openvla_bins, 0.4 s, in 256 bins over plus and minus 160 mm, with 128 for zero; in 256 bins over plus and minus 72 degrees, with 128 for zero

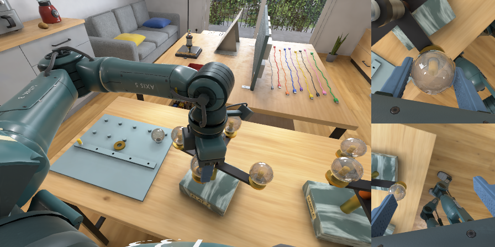R 530 171 121, 0 75 66, 18 65 -74, 110. L 39 97 422, -1 74 67, 15 66 -73, 57. Base. Head 28 42. Camera 579, 0 -74 -67

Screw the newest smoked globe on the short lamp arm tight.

128 128 128 128 128 128 255 128 128 128 128 158 155 121 128 128 128 128 128
